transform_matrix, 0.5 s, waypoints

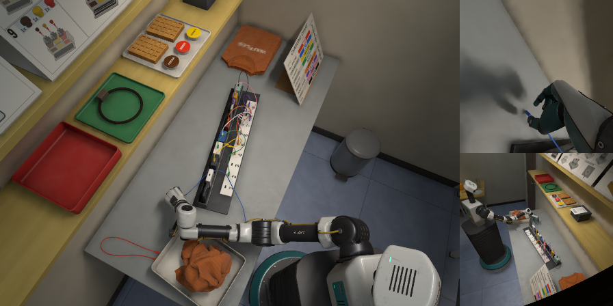R 611 -463 52, -20 -40 -89, 79 -61 10, 13, tips 15 27 124, 15 66 125, 6 43 74, -10 40 66, -21 39 60. Base. Camera 440 -23 1352, -6 -45 -89, -100 9 2
matrix: 0.584 0.788 -0.197 0.611 0.684 -0.608 -0.403 -0.463 -0.437 0.101 -0.894 0.052; gripper: 0.013; thumb: 0.015 0.027 0.124; index: 0.015 0.066 0.125; middle: 0.006 0.043 0.074; ring: -0.010 0.040 0.066; little: -0.021 0.039 0.060
base: 0.000 0.000 0.000

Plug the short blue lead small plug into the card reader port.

matrix: 0.585 0.786 -0.199 0.611 0.683 -0.610 -0.402 -0.464 -0.437 0.100 -0.894 0.047; index: 0.016 0.066 0.125; ring: -0.010 0.041 0.065
